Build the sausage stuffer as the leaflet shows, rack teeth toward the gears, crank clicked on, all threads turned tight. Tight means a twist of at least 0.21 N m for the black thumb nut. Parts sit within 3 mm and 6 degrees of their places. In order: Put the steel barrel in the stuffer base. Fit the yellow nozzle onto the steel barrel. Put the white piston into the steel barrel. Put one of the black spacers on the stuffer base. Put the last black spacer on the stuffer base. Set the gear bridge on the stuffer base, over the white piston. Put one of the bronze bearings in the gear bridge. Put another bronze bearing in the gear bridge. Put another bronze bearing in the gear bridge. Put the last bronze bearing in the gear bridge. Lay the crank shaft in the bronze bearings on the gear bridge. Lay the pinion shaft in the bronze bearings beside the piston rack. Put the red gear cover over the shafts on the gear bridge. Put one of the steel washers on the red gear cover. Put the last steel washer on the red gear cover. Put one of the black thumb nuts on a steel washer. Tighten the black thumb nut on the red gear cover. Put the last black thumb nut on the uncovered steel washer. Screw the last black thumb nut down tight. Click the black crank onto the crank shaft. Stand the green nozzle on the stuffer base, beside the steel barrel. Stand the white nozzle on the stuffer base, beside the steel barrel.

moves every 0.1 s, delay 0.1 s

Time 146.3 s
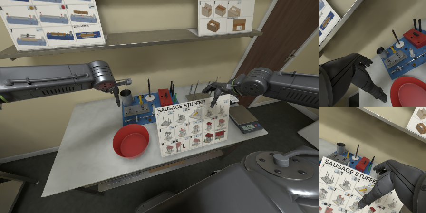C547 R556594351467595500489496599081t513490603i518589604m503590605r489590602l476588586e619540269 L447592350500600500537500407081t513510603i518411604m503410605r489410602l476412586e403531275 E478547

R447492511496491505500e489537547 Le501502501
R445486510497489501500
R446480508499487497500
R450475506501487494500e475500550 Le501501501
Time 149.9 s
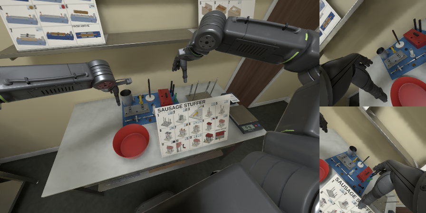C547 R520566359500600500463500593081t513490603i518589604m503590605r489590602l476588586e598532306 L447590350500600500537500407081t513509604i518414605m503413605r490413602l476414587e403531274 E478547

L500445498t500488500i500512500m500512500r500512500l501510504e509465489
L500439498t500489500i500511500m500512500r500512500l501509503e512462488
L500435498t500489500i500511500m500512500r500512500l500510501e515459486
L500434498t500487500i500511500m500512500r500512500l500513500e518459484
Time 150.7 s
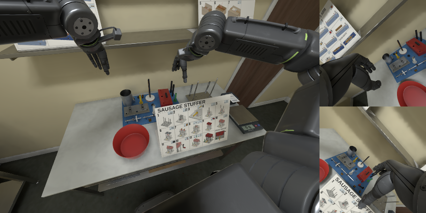C547 R520566359500600500463500593081t513490603i518589604m503590605r489590602l476588586e598532306 L447553350500600500537500407029t513480604i518439605m503438605r490438602l477438592e411509266 E478547

L499436497t501484496i500509498m500505499e524477490
L500443498t500499500i500501500m500502500e521484495
L500453498t500491498i500505499m500503499e519488497
L500469498t499508502i500496501m500499501e514492499
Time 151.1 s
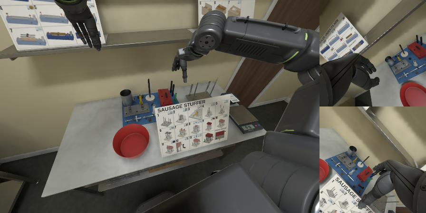C547 R520566359500600500463500593081t513490603i518589604m503590605r489590602l476588586e597532306 L447533350500600500537500407020t513475603i518443605m503441605r490440602l477438592e418500262 E478547

hold
hold
hold
hold
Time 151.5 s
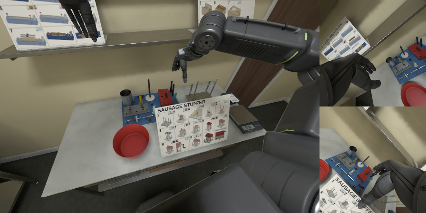C547 R520566359500600500463500593081t513490603i518589604m503590605r489590602l476588586e597532306 L447527350500600500537500407028t512481605i518441605m503440605r490440602l477438592e422498261 E478547

hold
hold
L499499497
L498499496
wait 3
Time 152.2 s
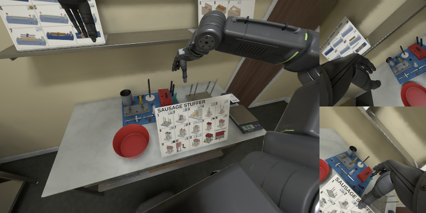C547 R520566359500600500463500593081t513490603i518589604m503590605r489590602l476588586e597532306 L447527349500600500537500407028t512481605i518441605m503440605r490440602l477438592e421498261 E478547

hold
hold
B501501492
B504503478
B507505461
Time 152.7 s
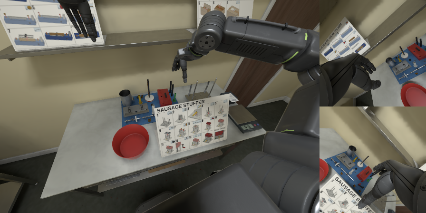C547 R520566359500600500463500593081t513490603i518589604m503590605r489590602l476588586e597532307 L447527349500600500537500407028t512481605i518441605m503440605r490440602l477438592e421498260 E478547

B509507448
B511508438
B512509432
B512509431
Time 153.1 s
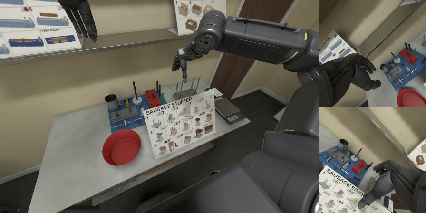C547 R520566359500600500463500593081t513490603i518589604m503590605r489590602l476588586e596532308 L447527350500600500537500407028t512481605i518441605m503440605r490440602l477438592e421498258 E478547

B512508435
B510507444
B508506457
L499499497 B505504472
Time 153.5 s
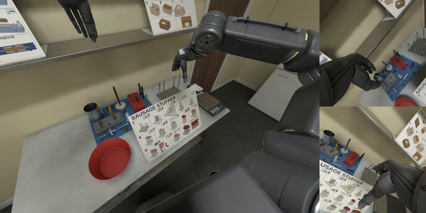C547 R520566359500600500463500593081t513490603i518589604m503590605r489590602l476588586e597532307 L447527349500600500537500407028t512481605i518441605m503440605r490440602l477438592e421498259 E478547

B502501487
B501502488
B503505476
B505509458
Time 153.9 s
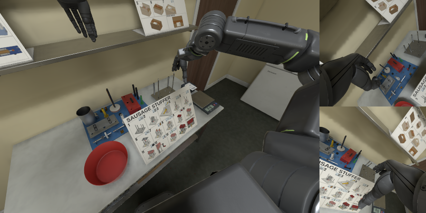C547 R520566358500600500463500593081t513490603i518589604m503590605r489590602l476588586e597532307 L447527349500600500537500407028t512481605i518441605m503440605r490440602l477438592e421498260 E478547

B506511445
B508513436
B509514432
B508514433
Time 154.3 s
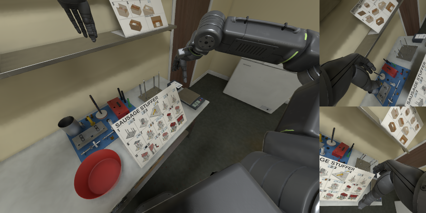C547 R520566359500600500463500593081t513490603i518589604m503590605r489590602l476588586e596532309 L447527349500600500537500407028t512481605i518441605m503440605r490440602l477438592e421498258 E478547

B507512439
B506510449
B505507463
B502504480
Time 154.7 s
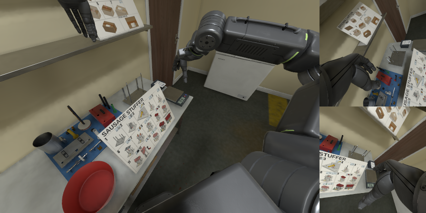C547 R520566359500600500463500593081t513490603i518589604m503590605r489590602l476588586e597532307 L447527349500600500537500407028t512481605i518441605m503440605r490440602l477438592e421498259 E478547

B501502490
B500504484
B501507468
B501511452
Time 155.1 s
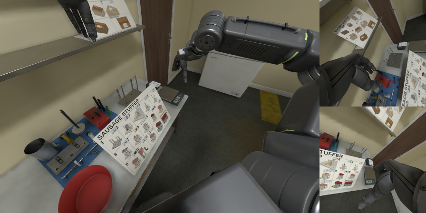C547 R520566359500600499463500593081t513490603i518589604m503590605r489590602l476588586e597532307 L447527349500600500537500407028t512481605i518441605m503440605r490440602l477438592e421498259 E478547

B502513441
B502514433
B503515431
B503515433
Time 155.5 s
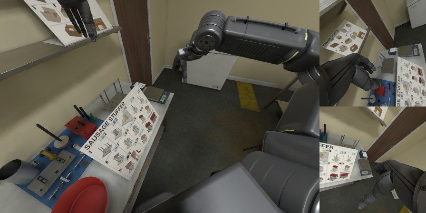C547 R520566359500600500463500593081t513490603i518589604m503590605r489590602l476588586e596532309 L447527349500600500537500407028t512481605i518441605m503440605r490440602l477438592e421498259 E478547

B502513440
B502510450
B501508465
B500504481
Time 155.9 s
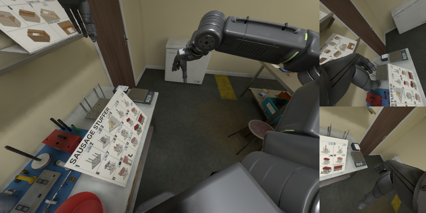C547 R520566359500600500463500593081t513490603i518589604m503590605r489590602l476588586e597532308 L447527349500600500537500407028t512481605i518441605m503440605r490440602l477438592e421498260 E478547

hold
hold
hold
hold
